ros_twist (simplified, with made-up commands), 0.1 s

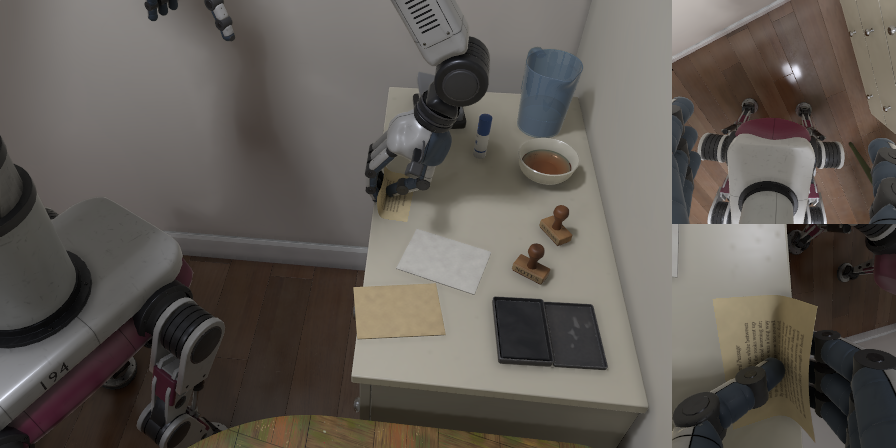R 463 -400 18, -19 34 -92, -43 81 39, 3, tips 0 -9 142, 23 12 145, 0 12 145, -23 12 145. L 459 -18 194, 0 0 -100, 0 -100 0, 126, tips 0 76 145, 23 -74 147, 0 -74 147, -23 -74 147. Camera -167 -784 694, 55 43 -72, 59 -80 -3

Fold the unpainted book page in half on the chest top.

right_twist: {linear: {x: -0.001, y: -0.006, z: -0.001}, angular: {x: 0.00, y: 0.00, z: 0.00}}
right_gripper: {position: 0.007}
right_thumb: {thumb_x: 0.000, thumb_y: -0.011, thumb_z: 0.001}
right_index: {index_x: 0.000, index_y: 0.000, index_z: 0.000}
right_middle: {middle_x: 0.000, middle_y: 0.000, middle_z: 0.000}
right_ring: {ring_x: 0.000, ring_y: 0.000, ring_z: 0.000}
left_twist: {linear: {x: 0.000, y: 0.000, z: 0.000}, angular: {x: 0.00, y: 0.00, z: 0.00}}
left_gripper: {position: 0.126}
left_thumb: {thumb_x: 0.000, thumb_y: 0.000, thumb_z: 0.000}
left_index: {index_x: 0.000, index_y: 0.000, index_z: 0.000}
left_middle: {middle_x: 0.000, middle_y: 0.000, middle_z: 0.000}
left_ring: {ring_x: 0.000, ring_y: 0.000, ring_z: 0.000}
